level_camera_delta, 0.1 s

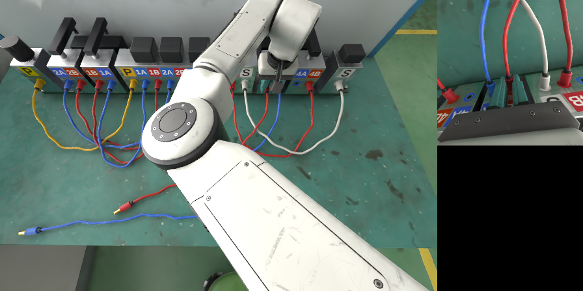R 154 461 395, 1 99 13, -100 0 1, 15. Base. Head 0 67. Camera 543, 0 92 39, 100 0 0

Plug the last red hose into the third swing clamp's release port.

R500498512506499500485 B500500500
